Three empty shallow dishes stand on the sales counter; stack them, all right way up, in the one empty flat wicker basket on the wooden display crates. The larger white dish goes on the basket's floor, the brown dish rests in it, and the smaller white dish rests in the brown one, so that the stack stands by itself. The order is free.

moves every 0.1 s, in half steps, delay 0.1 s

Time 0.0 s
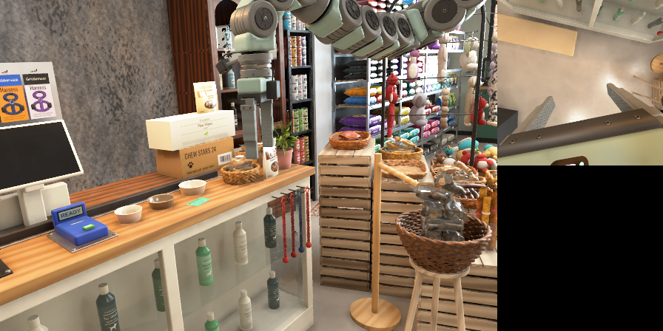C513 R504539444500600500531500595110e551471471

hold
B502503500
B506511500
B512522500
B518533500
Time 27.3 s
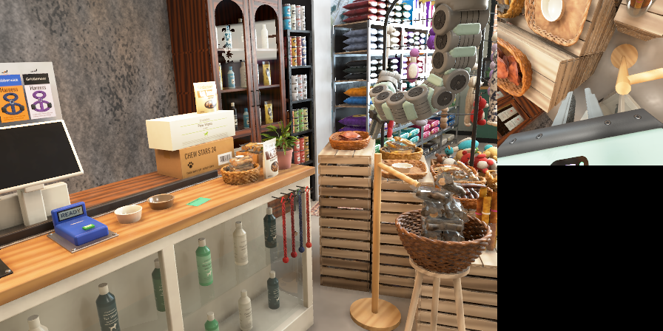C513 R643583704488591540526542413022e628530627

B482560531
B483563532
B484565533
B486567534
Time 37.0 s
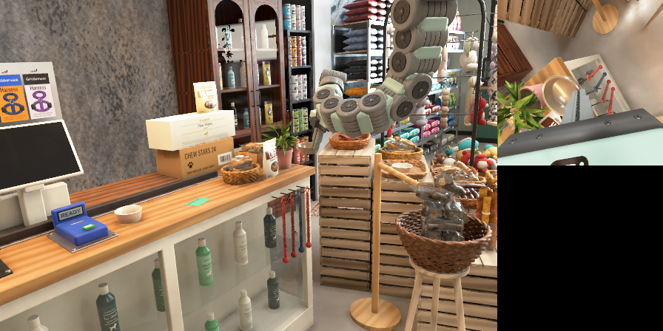C513 R569579642482592534542539418003e567526567

B510431464
B512431464
B515432465
B516434466
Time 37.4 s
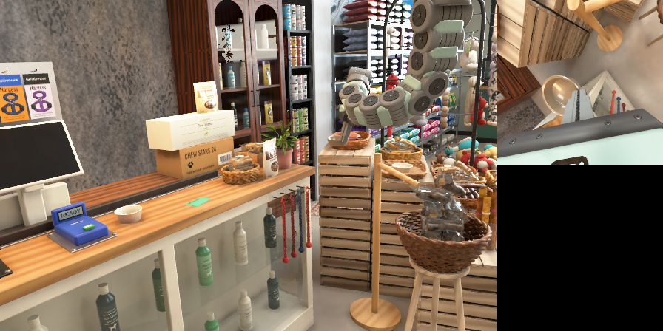C513 R607579672487592536532538414003e597526598

B517437467
B518439468
B520442469
B520445470
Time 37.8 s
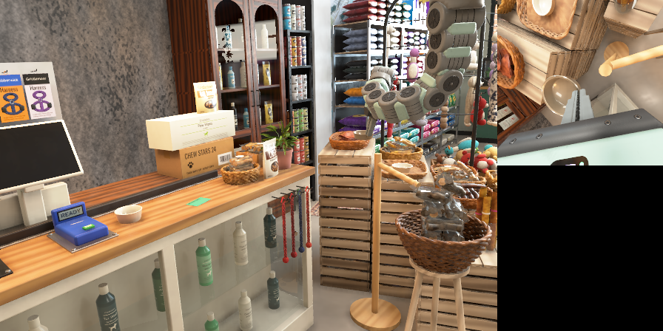C513 R643578699490592537523539411003e625526626

B519448472
B518452474
B517455476
B516459478
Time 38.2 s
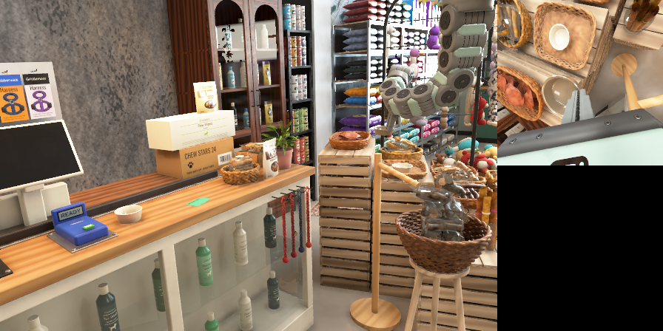C513 R675578721494592538515539409003e650526649

B514463480
B513468482
B511472485
B509476488
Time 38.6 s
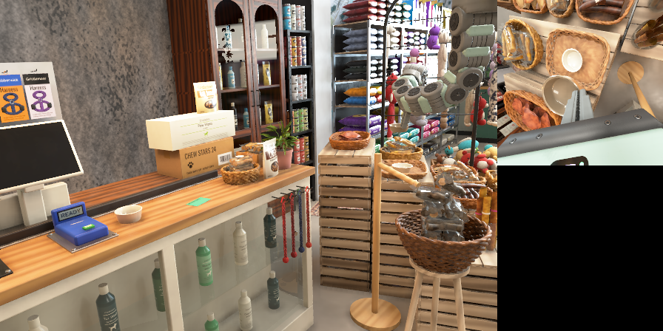C513 R698578734496592538509538408003e668526665

B507481490
B506486492
B504491495
hold
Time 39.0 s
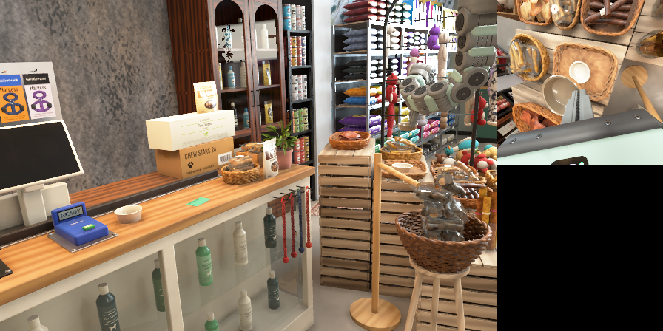C513 R710578741497592538506538408003e679526673

hold
hold
hold
R500514506
